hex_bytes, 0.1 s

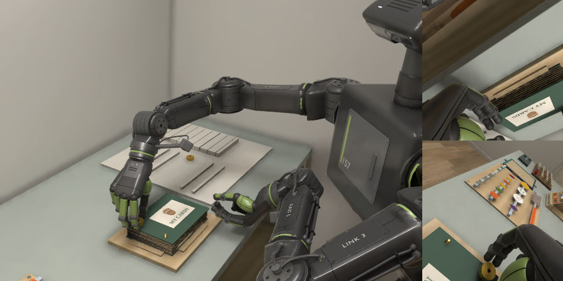R -131 611 849, 4 100 -2, -35 -1 -94, 25, tips 15 26 125, 24 67 126, 6 67 125, -10 40 65, -21 39 58. L 56 590 903, -91 0 42, -4 -99 -10, 14, tips 15 -32 124, 24 -61 125, 6 -61 125, -10 -40 66, -22 -40 59. Base. Camera 1528, 3 42 90, 100 -7 0

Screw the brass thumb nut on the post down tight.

7FB8078008047FF5F5C348058298008007DB8008007E38008008008007FD7FF80E800800800800800800D98800800800800800800800800800800800800800800800800800800
